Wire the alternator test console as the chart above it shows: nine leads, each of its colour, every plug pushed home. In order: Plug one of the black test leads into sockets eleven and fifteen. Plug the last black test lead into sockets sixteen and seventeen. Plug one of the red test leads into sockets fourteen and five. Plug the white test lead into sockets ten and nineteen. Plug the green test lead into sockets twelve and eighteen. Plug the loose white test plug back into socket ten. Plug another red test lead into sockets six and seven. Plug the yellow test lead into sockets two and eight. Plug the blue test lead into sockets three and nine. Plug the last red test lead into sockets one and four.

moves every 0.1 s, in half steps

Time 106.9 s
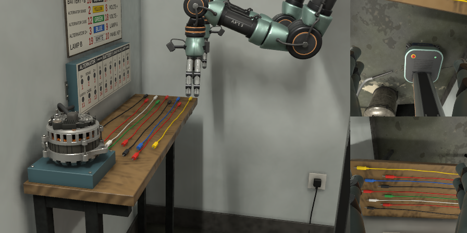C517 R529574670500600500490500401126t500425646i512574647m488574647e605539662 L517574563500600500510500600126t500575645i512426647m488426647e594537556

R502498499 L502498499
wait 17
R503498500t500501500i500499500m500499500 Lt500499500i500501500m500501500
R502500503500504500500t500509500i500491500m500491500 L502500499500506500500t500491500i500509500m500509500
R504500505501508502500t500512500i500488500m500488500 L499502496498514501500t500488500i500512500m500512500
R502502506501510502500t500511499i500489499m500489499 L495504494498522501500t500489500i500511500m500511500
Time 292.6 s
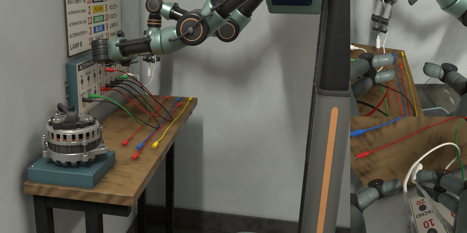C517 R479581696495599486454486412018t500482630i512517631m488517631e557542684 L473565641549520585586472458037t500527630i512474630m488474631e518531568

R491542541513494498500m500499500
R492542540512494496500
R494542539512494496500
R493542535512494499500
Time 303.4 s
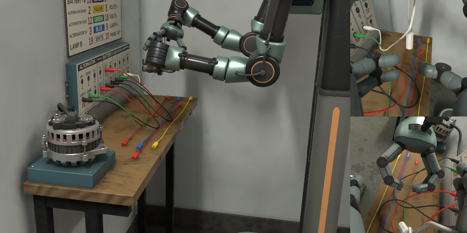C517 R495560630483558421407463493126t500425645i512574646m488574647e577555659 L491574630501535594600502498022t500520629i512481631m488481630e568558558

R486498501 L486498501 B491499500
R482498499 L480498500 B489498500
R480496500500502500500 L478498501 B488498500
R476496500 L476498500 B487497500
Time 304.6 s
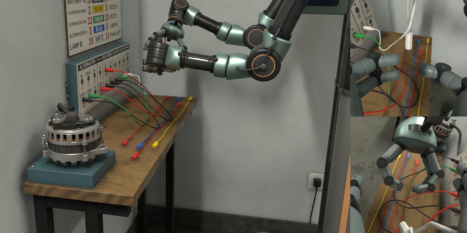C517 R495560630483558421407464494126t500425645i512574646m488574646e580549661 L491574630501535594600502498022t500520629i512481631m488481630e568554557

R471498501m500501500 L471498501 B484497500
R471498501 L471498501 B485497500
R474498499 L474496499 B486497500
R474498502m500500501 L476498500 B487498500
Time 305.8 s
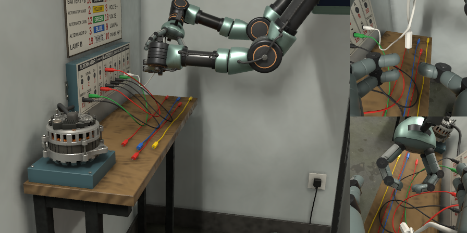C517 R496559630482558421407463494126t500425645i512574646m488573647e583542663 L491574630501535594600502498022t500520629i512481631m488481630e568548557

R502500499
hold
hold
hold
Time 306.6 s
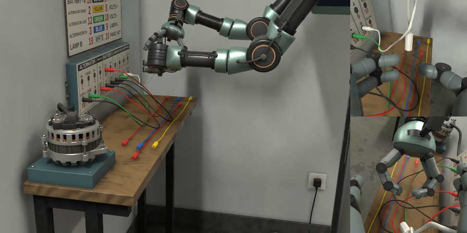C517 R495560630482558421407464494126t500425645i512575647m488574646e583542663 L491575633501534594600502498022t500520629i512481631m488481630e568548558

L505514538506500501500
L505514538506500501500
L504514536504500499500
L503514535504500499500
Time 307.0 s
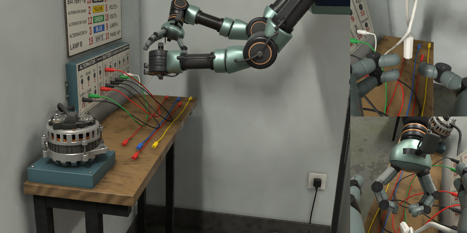C517 R495560630482558421407464494126t500425645i512573647m488574646e583542663 L491578640501531595600502498022t500520629i512481631m488481630e566546563

Rm500500501 L505510531
Ri500501500 L503502525
L504496522501500502500
Rm500499500 L505492516
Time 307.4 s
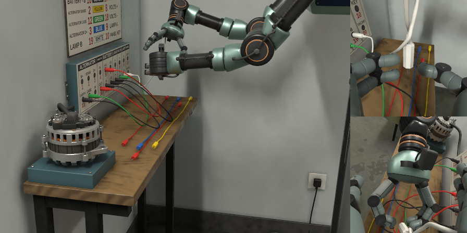C517 R495560630482558421407464494126t500425645i512575646m488575647e583542663 L492579646501529596600502498022t500520629i512481631m488481630e565544566

Rm500499500 L501488509
Rm500499500 L501486504
L502482503
L504482502
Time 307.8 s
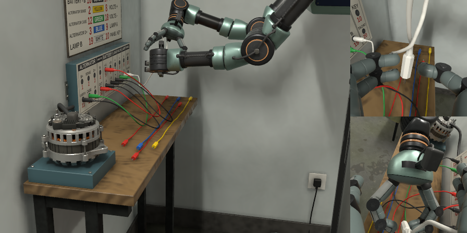C517 R495560630482558421407464494126t500425645i512575646m488573647e583542663 L492577647501529596600502498022t500520629i512481631m488481630e566544567

L504484502
L504488502
L504492502
Rm500501499
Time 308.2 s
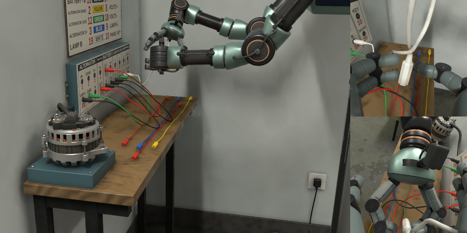C517 R495560630482558421407464494126t500425645i512575646m488573647e583542663 L492575648501529596600502498022t500520629i512481631m488481630e566544568

hold
hold
hold
hold
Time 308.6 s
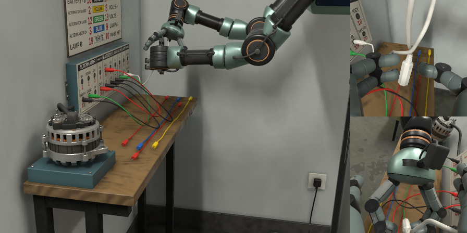C517 R495560630482558421407464494126t500425645i512575646m488574646e583542663 L492575648501529596600502498022t500520629i512481631m488481630e566544568

L501496494497500500500
L500496493
L499494491496500501500
L500494493496500501500
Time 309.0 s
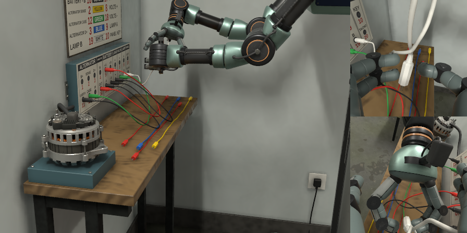C517 R495560630482558421407464494126t500425645i512575646m488574646e583542663 L491574647501531595600502498022t500520629i512481631m488481630e566544567

Rm500501501 L501496494496500501500
hold
Rm500500501
Rm500498500
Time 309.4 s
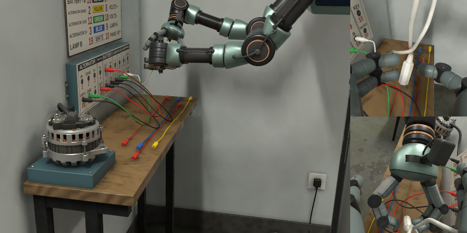C517 R495560630482558421407464494126t500425645i512575646m488575647e583542663 L491574646501533594600502498022t500520629i512481631m488481630e566544567

hold
Rm500499500 L499496498497498500500
L496496498493498500500
L496496495488500501500
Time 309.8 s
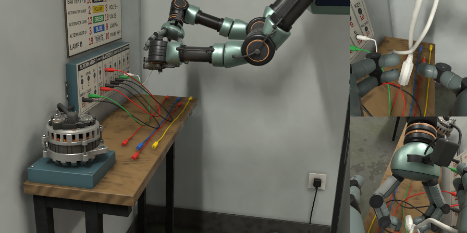C517 R495560630482558421407464494126t500425645i512575646m488574647e583542663 L490574646500536593600502499022t500520629i512481631m488481630e566544568

L500494493486500501500
L502494493488500501500
hold
hold
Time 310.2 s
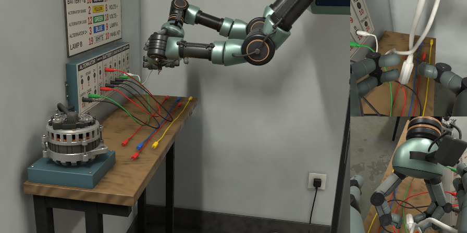C517 R495560630482558421407464494126t500425645i512575646m488574647e583542663 L490574645500542591600502499022t500520629i512481631m488481630e566544568

Rm500501499
hold
hold
L500500497
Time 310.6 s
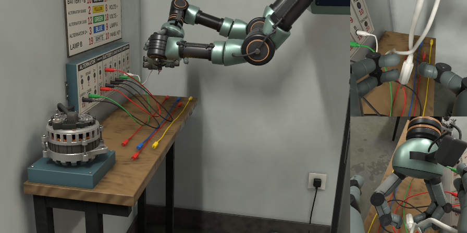C517 R495560630482558421407464494126t500425645i512575646m488574646e583542663 L490574645500542591600502499022t500520629i512481631m488481630e566544568

L502502496t500495500i500504500m500504500
Li500505500m500505500
Lt500495500i500505500m500505500
L502498499t500497500i500505500m500505500
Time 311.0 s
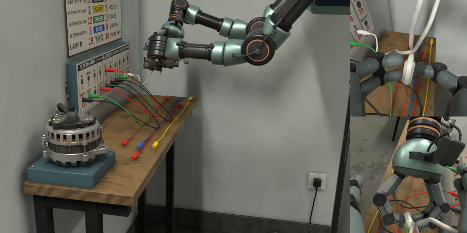C517 R495560630482558421407464494126t500425645i512575646m488574646e583542663 L490575645500542591600502499013t500515629i512486631m488485631e566544568

Rm500500501 Lt500497500i500505500m500505500
Lt500502500i500505500m500499500
Rm500499501 Lt500498498i500503498m500503498
Lt500490494i500508495m500509495
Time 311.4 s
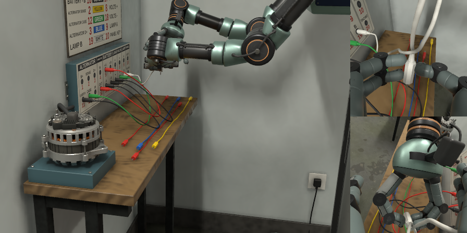C517 R495560630482558421407464494126t500425645i512575646m488575647e583542663 L490575645500542591600502499011t500516630i512489631m488487631e566544568

Lt500484490i500512492m500514493
Rm500499500 Lt500483489i500513492m500514492
Lt500484490m500513493
Li500513493m500513493
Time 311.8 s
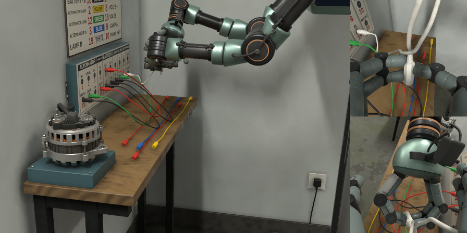C517 R495560630482558421407464494126t500425645i512575646m488573647e583542663 L490575645500542591600502499006t500512628i512490630m488489629e566544568

hold
Li500514492
hold
Rm500501499
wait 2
Ri500499500
hold
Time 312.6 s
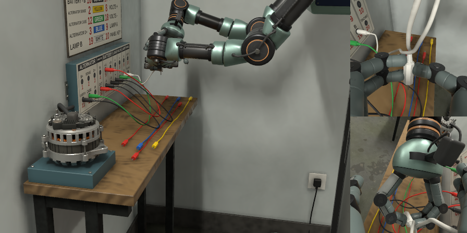C517 R495560630482558421407464494126t500425645i512574647m488574646e583542663 L490575645500542591600502499006t500512628i512491630m488489630e566544568

R503498500
R502498503504500499500
R505500506506502498500 L504498499497500500500
R504500509510502497500 Lt500487493i500510494m500512494
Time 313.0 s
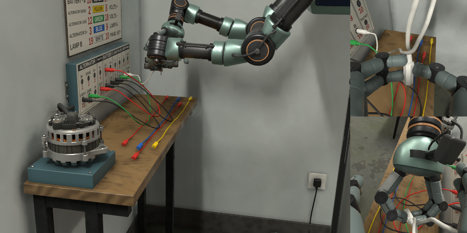C517 R496560631482561423407465494126t500425645i512573646m488574646e583542663 L490575645500543590600502499005t500512628i512491630m488489630e566544568

R507502512512502496500 L504498499t500489494i500509495m500511495
R508500514515502497500 L505500496498502501500
R509502516516502495500m500500501 L504500495497502502500
R509502519516502495500 L502500493496500501500
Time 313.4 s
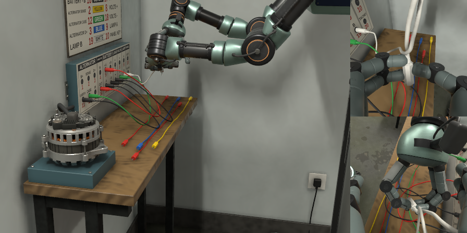C517 R497561635483569430405468491126t500425645i512573646m488575646e583542662 L490575644501544590600503498005t500512628i512491630m488489631e566544568

R508502521518502494500 L501498492496500501500
R508502521520502493500 L501498492
R508500521521502495500 L501498492497502502500
R508500521519504496500 L501498492496500501500t500488493i500511494m500511494
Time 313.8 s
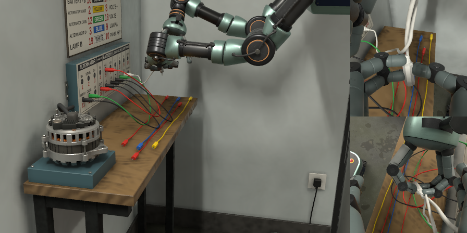C517 R498563639486579440404474489126t500425645i512573646m488574647e582541661 L490575643501547589600504497005t500512628i512490630m488490630e566544568

R509498523519504496500 L500496490496500501500t500486491i500513493m500512493
R510498520518502494500 L501496492496500501500t500485490i500514492m500513492
R507498520518502494500 L501496494t500484490i500515491
R507498517516502495500m500499499 L500498497498502501500m500513492
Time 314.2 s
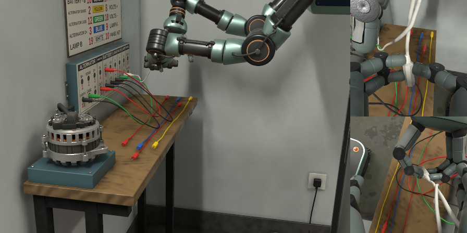C517 R499563644488586451403480488126t500425645i512573646m488574647e580540660 L490574642501549587600504497005t500512628i512490631m488491630e566544568

R507498517513502498500 L500498497497502502500
R508496514512502499500 L500498497
R505496511509502499500
Rm500501500
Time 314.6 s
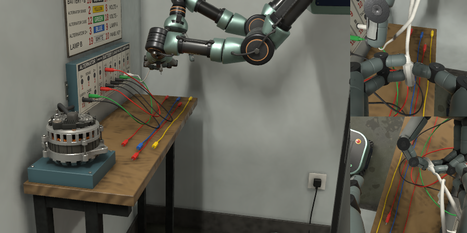C517 R500564646489590457402482487126t500425645i512573646m488573646e580540659 L489574641501550587600505496005t500512628i512490631m488490630e566544568

hold
R503494500501500502500m500501500
hold
L503498498
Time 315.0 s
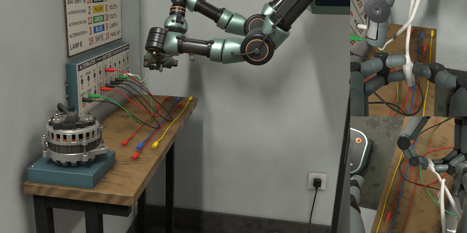C517 R500564647490590458402483487126t500425645i512573646m488574646e580539659 L489574641501550587600505496005t500512628i512490631m488490630e566544568

hold
R503496500m500500501
hold
R505494504500504503500m500499501 L502502499498502501500
R506494505500506503500 L501502502500502503500
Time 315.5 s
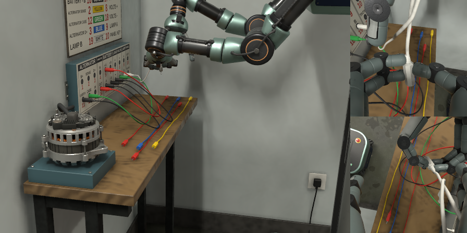C517 R501563647489590458402482488126t500425645i512573646m488575647e580540659 L489574642501550586600505495005t500512628i512490631m488490630e566544568

R506492505500508503500m500498500 L502502503501504504500
R506490505500508503500 L501504502501504504500
R506490505500508503500 L500504500501504504500
R506490508500506503500 L500506500500504503500
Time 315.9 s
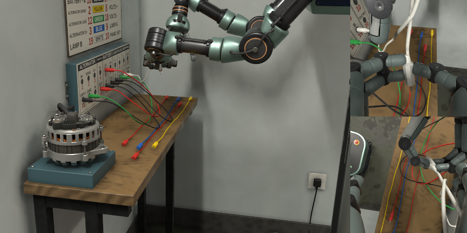C517 R501563648487590458402482493126t500425645i512573646m488573647e582541658 L489574643502550587599509493005t500512628i512490631m488490630e565543568

R506488508501508504500m500501500 L501506502500504503500
R506488508501508504500 L501508502501502504500
R505488506501508504500 L500508500501502504500
R506486508501508504500 L502508499500504503500
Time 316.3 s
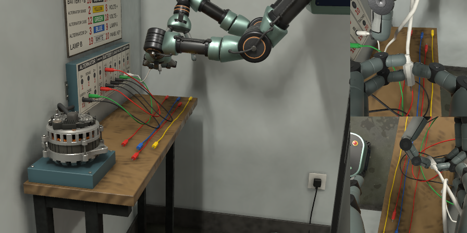C517 R502563649484590460402482497126t500425645i512573646m488573647e583542658 L489574644503549587599512490005t500512628i512490631m488490630e564542569

R506484508499508506500m500501499 L500508497498504504500
R504484509499508506500 L499510498498504504500
R504484509499508506500 L499512498500504503500
R502498499500498500500 L503498498500500500500
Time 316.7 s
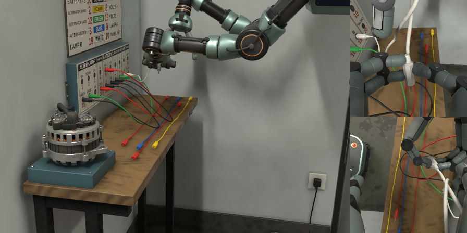C517 R503562649483590460402482501126t500425645i512573646m488573647e584543659 L488574645504550587598514487005t500512628i512490631m488490630e562541570

hold
Rm500501500
hold
hold
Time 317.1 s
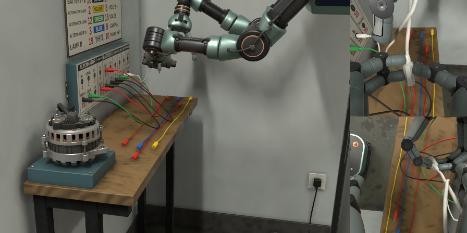C517 R502563649485590459402483499126t500425645i512573646m488575646e583542659 L489574645503550587598514488005t500512628i512490631m488490630e563541570

hold
B501499498
Rm500499501 B504496489
B511489473
Rm500498501 B517482455
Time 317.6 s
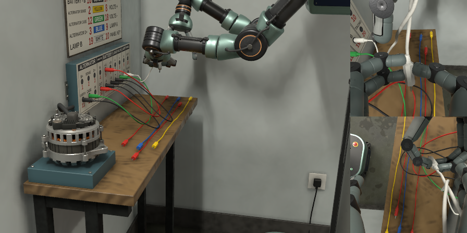C517 R503562654483590461402482502126t500425645i512573646m488575646e584542663 L489573651506549587598514485005t500512628i512490631m488490630e560541574

B522477442
R501500514 B524475436
L504500502 B524474436
Rm500499500 B521477444
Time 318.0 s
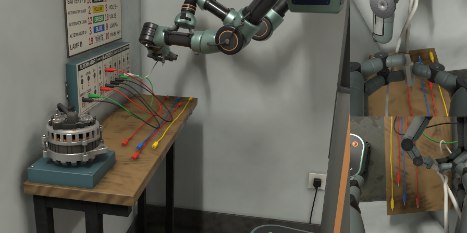C517 R507563691476590463403483520126t500425645i512573646m488574647e589542683 L493574690522550584594514468005t500512628i512490631m488490630e550541601

B516483456
B509491474
hold
hold
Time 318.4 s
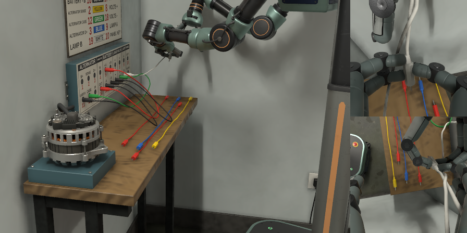C517 R513563708473590465406482528126t500425645i512573646m488573647e593543693 L499574709529550581590514459005t500512628i512490631m488490630e547542614

Rm500501499
hold
Rm500502499
hold
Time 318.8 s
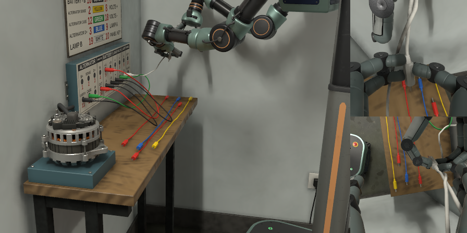C517 R513563707473590466406482528126t500425645i512573646m488573646e593542692 L498574707529550582590514460005t500512628i512490631m488490630e547541613

hold
hold
hold
hold
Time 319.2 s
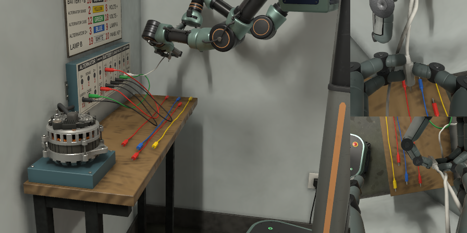C517 R513563707473590466406482528126t500425645i512573646m488574646e593542693 L498574707529550582590514460005t500512628i512490631m488490630e547541613

R502498499500500500500 L502498499
R503498500
R504494502 L502500499
R506492501 L500502497t500487492i500513493m500511494
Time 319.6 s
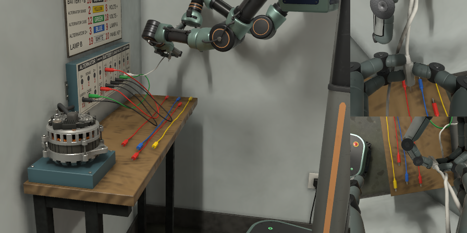C517 R513563707474590466405483528126t500425645i512573646m488574646e593542693 L498574707529550582590514460005t500512628i512490631m488490630e547541613

R504490502m500500501
R504490502 L501504494t500485491i500514492m500513493
R504488502 L501506494t500484490i500515491m500514492
R504488502 L501508494
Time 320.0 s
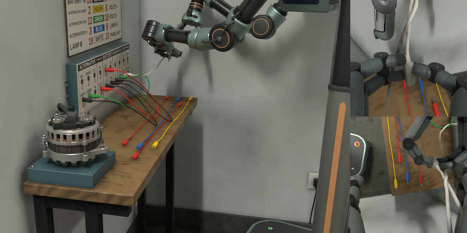C517 R513562707474590465405484527126t500425645i512573646m488574647e593542693 L498574707529550582590514460005t500512629i512490631m488490630e547541613

R502486503 L499508496
R504486505
R505484504 L500510493
R505484504m500500499
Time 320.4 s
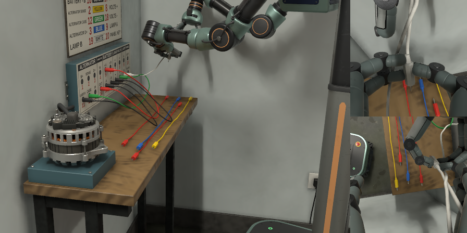C517 R514561707475590465405484527126t500425645i512573646m488574647e592542694 L498574707529549582590514460005t500512629i512490631m488490630e547541613

R504482505 L500512490
R505482506m500501499 L499514491
R505480506 L497516490
R505480506m500502499
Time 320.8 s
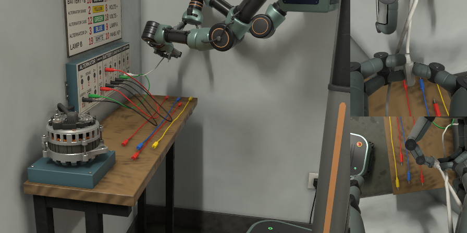C517 R514561707476590465405485527126t500425645i512573646m488573647e592541694 L498574707529549582590515460005t500512629i512490631m488490630e547541613

R505478506 L499516488
Rm500502499 L499518488
R503480508
R502498499500500500500m500502499 L502498499500500500500
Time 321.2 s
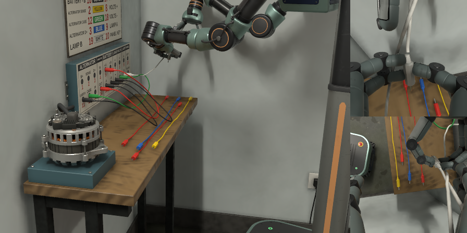C517 R514560707477590464405486527126t500425645i512573646m488573647e592541694 L498574707529549582590515460005t500512629i512490631m488490630e546541613

L505496496
L505500496499500498500
Ri500501500 L503498498
hold
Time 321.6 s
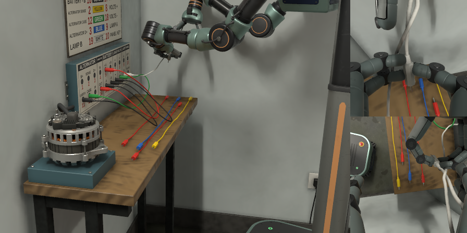C517 R514560708477591464405486526126t500425645i512574646m488575646e592541695 L498575707529550582590514460005t500512629i512490631m488490630e547541613

hold
hold
Rm500500501 L502500496t500487492i500512493m500511494
Rm500499501 L499502496t500488493m500510494
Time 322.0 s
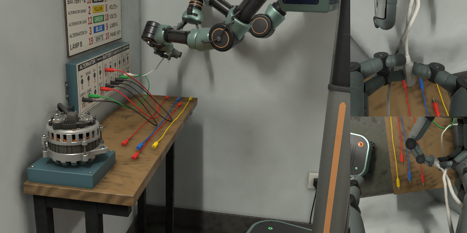C517 R514560708477590464405486527126t500425645i512575646m488576646e592541694 L498575707529550582590514460006t500512629i512489631m488490631e547541613

L498504494
Ri500499500 L496506495i500511494
L496508495
Rm500499500 L495506496
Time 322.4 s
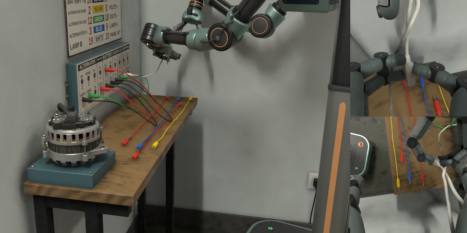C517 R514561707477590464405486527126t500425645i512573647m488574647e592541694 L497576706529550582590514460006t500512629i512489631m488490631e546541613

L495506496
L495506496
L496504495
Rm500501500 L496506495
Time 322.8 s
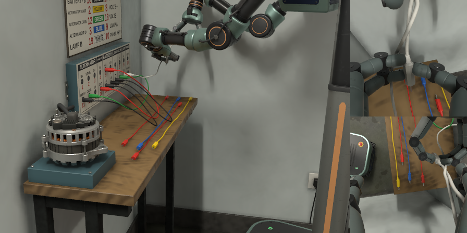C517 R514561707477591464405486527126t500425645i512573647m488573647e592541694 L495578705529549582590514460006t500512629i512489631m488490631e544540613

L496506495
Ri500501500 L496506495
L496508495
L495508496
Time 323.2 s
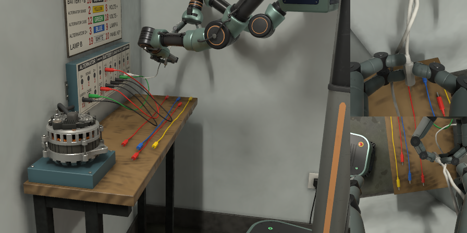C517 R514561707477591464405486527126t500425645i512574646m488574647e592541694 L494580705529550582590514460006t500512629i512489631m488490631e543539612

Rm500501499 L495506496
L496504495
L496506495
L496508495t500486492i500513493m500512494
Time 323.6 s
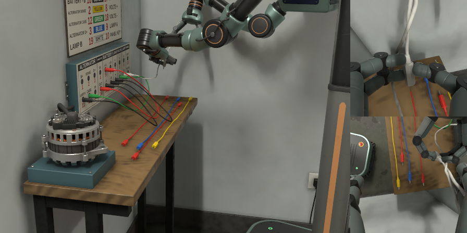C517 R514561707477591464405486526126t500425645i512574646m488574647e592541694 L493581704529549582590514460006t500512629i512489631m488490631e541538612

L496508495t500485490i500514491m500513492
L495508494t500483489i500516490m500514491
hold
L499502496
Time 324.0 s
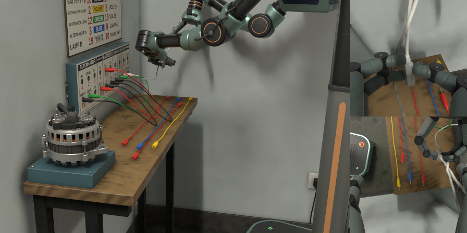C517 R514561707478591464404487526126t500425645i512574646m488573647e592541694 L491583704529549582590514460005t500512629i512489631m488490630e540537612

hold
Rm500502499
hold
R504496502 L499502496498500501500
R506498501500502503500 L496506495498500504500
R507498502498502504500 L495508496498500507500
